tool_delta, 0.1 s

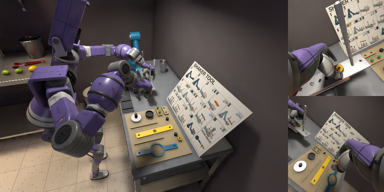R -10 489 554, 0 100 0, 91 0 41, 11, tips 15 29 124, 15 65 125, 6 43 74, -10 40 66. L 39 624 915, 5 98 -21, -97 0 -24, 30, tips 16 -14 125, 15 -75 126, 6 -43 74, -10 -40 66. Base. Camera 796, -1 65 76, 100 1 0

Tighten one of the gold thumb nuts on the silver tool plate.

R501501500500500500501t500500500i500500500m500500500r500500500 L490490499500500500486t499494499i500500500m500499500r500500500 B500500500
